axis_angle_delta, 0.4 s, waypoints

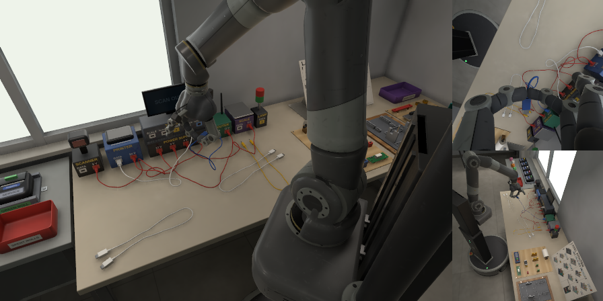R 461 -148 274, 9 -3 -100, 98 -16 9, 0, tips 0 -12 158, 30 95 176, 0 8 161, -30 97 176. Base. Camera 54 460 816, 35 -69 -63, -90 -44 -2

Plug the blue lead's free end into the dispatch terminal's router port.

position: 5.7 -2.9 -3.0; rotation: 0.02 0.02 1.00 20.4; thumb: 0.0 0.6 -0.3; index: 0.0 0.1 0.0; middle: 0.0 -0.9 -0.5; ring: 0.0 0.1 0.0
base: 0.0 0.0 0.0
